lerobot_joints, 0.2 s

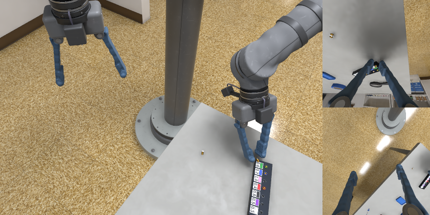R joints 88 57 -74 105 140 -131 91, 504 -310 227, 0 0 -100, -8 100 0, 124. L joints 97 14 -124 88 -133 70 -97, 645 84 28, 46 12 -88, -26 96 0, 17. Camera 925 -199 628, -61 7 -79, 11 99 0
{"right_j1.pos": 87.6, "right_j2.pos": 56.6, "right_j3.pos": -74.0, "right_j4.pos": 105.0, "right_j5.pos": 139.8, "right_j6.pos": -130.6, "right_j7.pos": 91.5, "right_grip.pos": 100, "left_j1.pos": 96.8, "left_j2.pos": 14.4, "left_j3.pos": -124.5, "left_j4.pos": 88.0, "left_j5.pos": -133.3, "left_j6.pos": 69.7, "left_j7.pos": -97.3, "left_grip.pos": 14}

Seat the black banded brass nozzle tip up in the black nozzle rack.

{"right_j1.pos": 87.6, "right_j2.pos": 56.6, "right_j3.pos": -74.0, "right_j4.pos": 105.0, "right_j5.pos": 139.8, "right_j6.pos": -130.6, "right_j7.pos": 91.5, "right_grip.pos": 100, "left_j1.pos": 96.4, "left_j2.pos": 14.0, "left_j3.pos": -124.5, "left_j4.pos": 87.2, "left_j5.pos": -132.7, "left_j6.pos": 69.8, "left_j7.pos": -97.6, "left_grip.pos": 14}
